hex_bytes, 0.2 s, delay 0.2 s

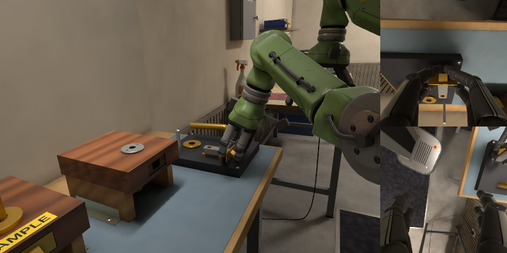R 325 168 646, -11 99 -6, -95 -8 30, 126, tips 18 -74 147, 18 74 147, -18 74 147, -18 -74 147. L 90 270 586, -30 94 16, -49 0 -87, 0, tips 18 5 146, 18 -6 145, -18 -17 146, -18 15 146. Base. Camera 1157, -2 31 95, 100 6 0

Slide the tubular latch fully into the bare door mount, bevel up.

8008008008008008000008008008008008008008008008008008008007DA83473980D7987FCFFF7FF85482780077384780077A83980088A83E800800800
